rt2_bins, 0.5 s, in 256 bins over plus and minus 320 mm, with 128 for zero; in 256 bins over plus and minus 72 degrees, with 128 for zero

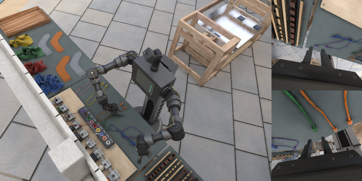R 355 -22 59, -57 42 -71, -60 -80 0, 31. L 463 430 242, -34 -6 -94, 18 -98 0, 27. Base. Camera 923 640 1745, -41 -38 -83, -77 63 9

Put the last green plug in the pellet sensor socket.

0 128 129 121 128 128 129 192 128 128 128 128 128 128 191 128 128 128
